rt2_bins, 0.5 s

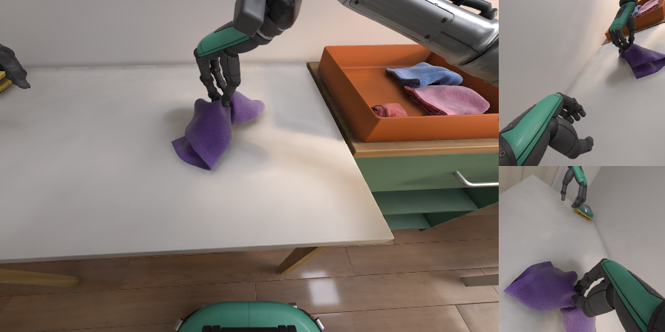R 568 59 881, 4 10 -99, 41 91 11, 5, tips 19 32 125, 22 53 126, 8 52 127, -13 48 122, -27 49 109. L 516 403 927, 12 -9 -99, -84 52 -15, 40, tips 15 -20 124, 21 -74 125, 4 -74 125, -13 -75 122, -28 -77 109. Base. Head 0 32. Camera 246 0 1086, 59 0 -81, 0 -100 0

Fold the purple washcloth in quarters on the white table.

0 133 126 130 126 128 87 254 128 128 128 128 128 128 128 128 128 128 128 128 128 128 128 128 128 128 128 128 128 149 128 128 128 128 128 128 128 128 128 128 128 128 128 128 128 128 128 128 128 128
